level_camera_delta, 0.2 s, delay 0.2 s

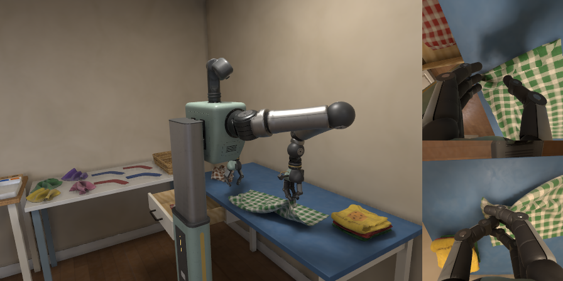R 366 557 1235, -4 100 -3, -51 0 86, 0, tips 0 0 141, 23 -5 141, 0 15 149, -23 -6 142. L 111 621 1641, -8 100 -5, 98 9 20, 39, tips 0 29 145, 23 -27 147, 0 -28 146, -23 -28 147. Base. Camera 1559, -1 21 98, 100 5 0

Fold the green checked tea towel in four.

R500500500t500514491i500500500m500477491r500501500 L504458520501514497501t500500500i500500500m500500500r500499500
